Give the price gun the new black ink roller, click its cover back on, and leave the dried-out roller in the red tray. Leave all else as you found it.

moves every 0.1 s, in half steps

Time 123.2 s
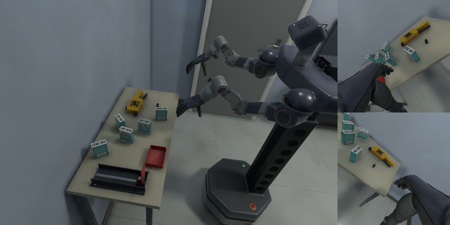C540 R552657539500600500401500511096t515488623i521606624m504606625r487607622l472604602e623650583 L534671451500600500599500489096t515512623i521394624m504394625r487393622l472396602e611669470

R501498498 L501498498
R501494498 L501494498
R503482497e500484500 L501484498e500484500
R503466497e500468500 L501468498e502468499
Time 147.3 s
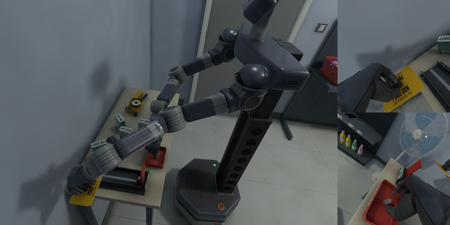C540 R492698405500600500484500401019t515523625i515570626m507543568r490541561l478540556e518643505 L430672345501600500599499486010t515463625i522439625m504439625r488444622l472442609e508629393

R501402506500510500500m500500502r500500502l500500502
R501402529500512500500m500500502e478462528
R502416557502514500500m500500502r500500502
R500448584502514500500m500500502r500500502l501500502
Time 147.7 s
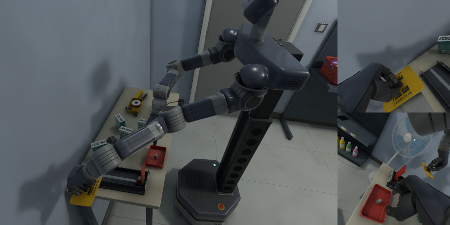C540 R492681409500600500476500403019t515523625i515570625m507543570r490541563l478540557e514636512 L430672345501600501599499486010t515463625i522439625m504439625r488444622l472442609e508629393

R501478603500512500500m500500502
R501496613500510500500m500500502r500500502e524518597
R502500615500510500500m500500502e532516597
R499500614502510500500m500500502r500499501e541516591
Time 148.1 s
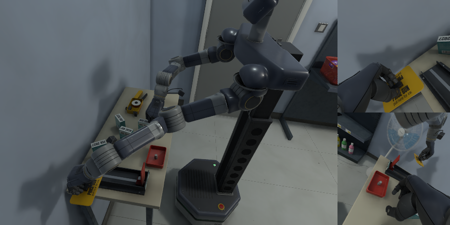C540 R491676434500600499466499406019t515523625i515570625m507543573r490541565l479540559e519640533 L430672345501600500599499486010t515463625i522439625m504439625r488444622l472442609e508629393

R499500612502510500500e548516585
R499500614502510500500e555514583
R501500613500510498500e562514577
R501500613500510498500e565510573
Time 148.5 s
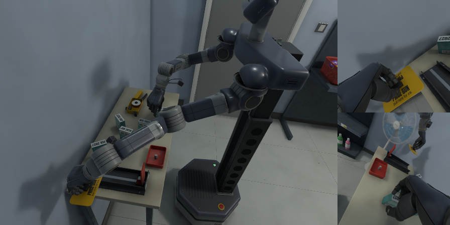C540 R491676459500600499459499409019t515523625i515570625m507543574r491540566l479540559e532643552 L430672345501600500599499486010t515463625i522439625m504439625r488444622l472442609e508629393

R499500614502510500500e568508566
R499500612502512500500e570504557
R499498612502512500500e572502550
R499498612502510500500e571502544
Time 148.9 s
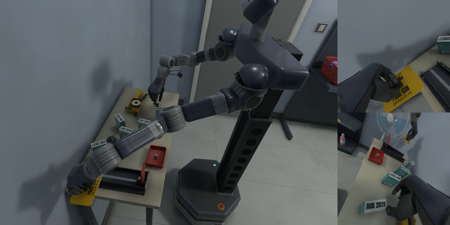C540 R490676480500600500452500412019t515523625i515570625m507543574r491540566l479540559e548645565 L430672345501600500599499486010t515463625i522439625m504439625r488444622l472442609e508629393

R499502612500510500500e571502538
R500514609500512500500e571504528
R500530601502514500500e568510516
R500560574502514500500e558524500
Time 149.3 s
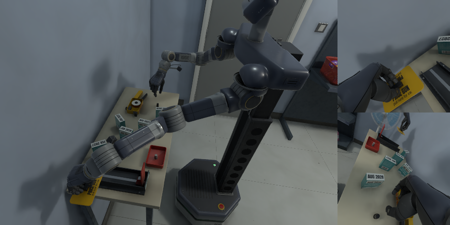C540 R490679507500600500443500418019t515523625i515570625m507543574r491540566l479540559e565646572 L430672345501600500599499486010t515463625i522439625m504439625r488444622l472442609e508629393

R501582547500512500500e546534487
R501572520500508500500
R501546506502506500500
R502522500
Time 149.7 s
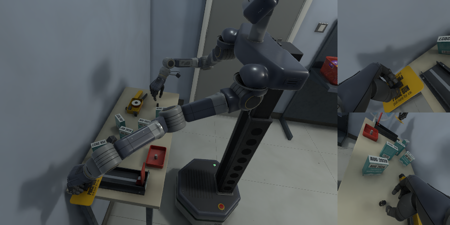C540 R489694513500600500437500422019t515523625i515570625m507543574r491540566l479540559e572653569 L430672345501600500599499486010t515463625i522439625m504439625r488444622l472442609e508629393

hold
hold
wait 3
R501500498
hold
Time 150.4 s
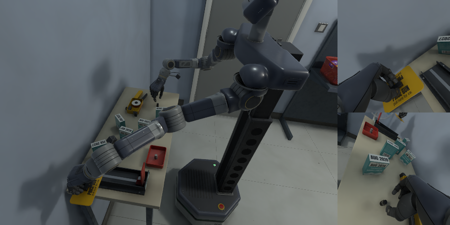C540 R489694513500600501437501422019t515523625i515570625m507543574r491540566l479540559e573653568 L430672345501600500599499486010t515463625i522439625m504439625r488444622l472442609e508629393

hold
hold
R502522500498500500500t500506500i500496500
R502544500
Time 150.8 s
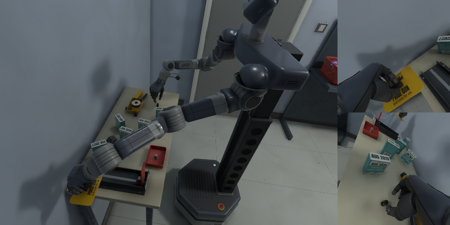C540 R489698513500600500437500422015t515526625i515569625m507543574r491540566l479540559e573654568 L430672345501600500599499486010t515463625i522439625m504439625r488444622l472442609e508629393

R502546500t500506500i500496500
R502534500t500505500i500496500
R502518500t500505500i500496500
R502506501t500505500i500496500
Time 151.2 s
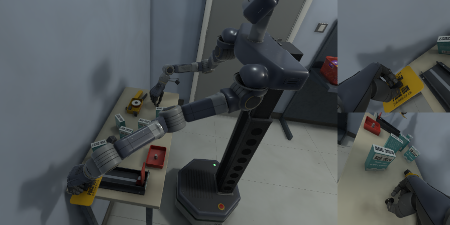C540 R489704513500600500437500422007t515532625i515564625m507543574r491540566l479540559e574657565 L430672345501600500599499486010t515463625i522439625m504439625r488444622l472442609e508629393

Rt500505500i500495500
Rt500505500i500495500
Rt500505500i501495500
R502498500t500504499i500497499
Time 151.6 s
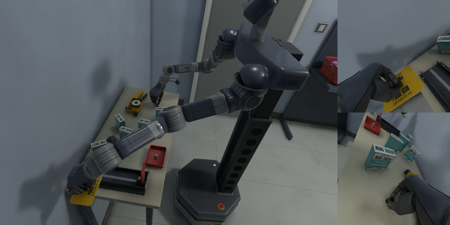C540 R489704513500600500437500422002t515535625i516561626m507543574r491540566l479540559e575657565 L430672345501600500599499486010t515463625i522439625m504439625r488444622l472442609e508629393

Rt501508497i501493497m500500497r500500498l500500498
Rr500500497
R502494500t501509497i502491498m500500497l500500497
R502466500500504500500i501491498m500500497r500500497
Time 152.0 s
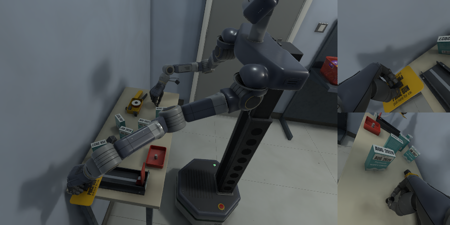C540 R489703513500600500437500422001t515536624i516560626m507543571r491540563l479540557e575657565 L430672345501600500599499486010t515463625i522439625m504439625r488444622l472442609e508629393

R495436497500508500500m500500497r500500497l501501498e483478516
R472422488500512500500m500500497l501501498e455470517
R449424478500514500500m500500497r499500497l500501498e426468510
R423448465500514500500e406472496
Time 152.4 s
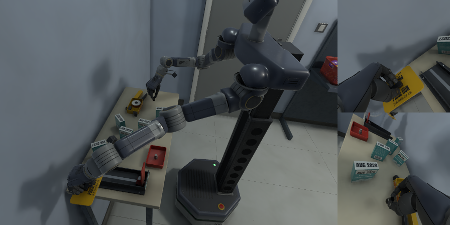C540 R481687509500600500430500429001t515536624i515560626m507544567r490540560l479541554e566651568 L430672345501600500599499486010t515463625i522439625m504439625r488444622l472442609e508629393

R406476459500514500500m500500497r500501498l500500498e398474480
R399492457500514502500e401476467
R401502458500514502500e409478458
R415522465500514502500m500501499r499501499l500501499e427488454
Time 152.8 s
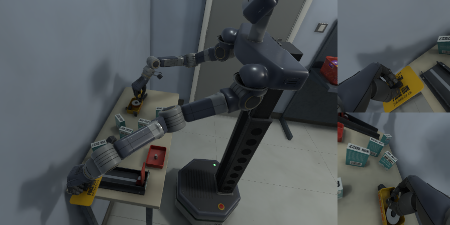C540 R459687500501600500423500436001t515536624i515560626m507544565r490541558l479541553e544645562 L430672345501600500599499486010t515463625i522439625m504439625r488444622l472442609e508629393

R434540473500512502500e448498457
R464540486499508502500
R489530499499506502500
R501516504
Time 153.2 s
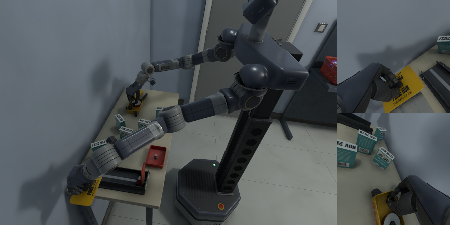C540 R452694497500600500419500441001t515536624i515560626m507545564r490541557l478542552e538646556 L430672345501600500599499486010t515463625i522439625m504439625r488444622l472442609e508629393

R505506503
hold
hold
R502514501
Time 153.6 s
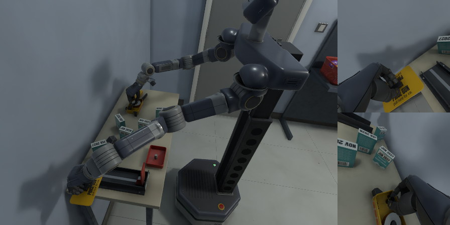C540 R452695497500600500419500441001t515536624i515560626m507545564r490541557l478542552e538647556 L430672345501600500599499486010t515463625i522439625m504439625r488444622l472442609e508629393

R502530501
R502532501
R502524501
R502520501
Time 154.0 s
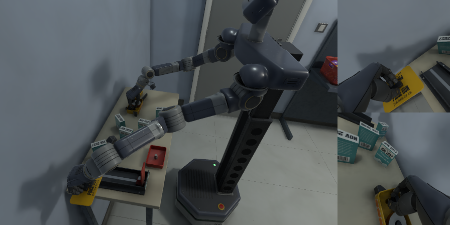C540 R452701497500600500419500441001t515536624i515560626m507545564r490541557l478542552e539649554 L430672345501600500599499486010t515463625i522439625m504439625r488444622l472442609e508629393

R502518501
R502510501
R502502500
hold
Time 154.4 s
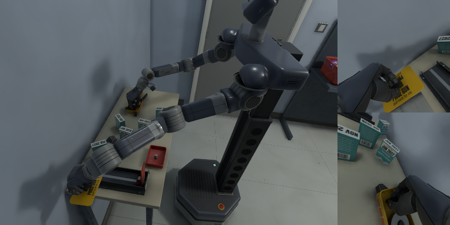C540 R452703497500600500419500441001t515536624i515560626m507545564r490541557l478542552e540650553 L430672345501600500599499486010t515463625i522439625m504439625r488444622l472442609e508629393

hold
R502500501t501506498i501493498r500501500 L509498545
Rt500502499i500498499 L514498589
R503502503t500499500i500501500r500499500 L518498613
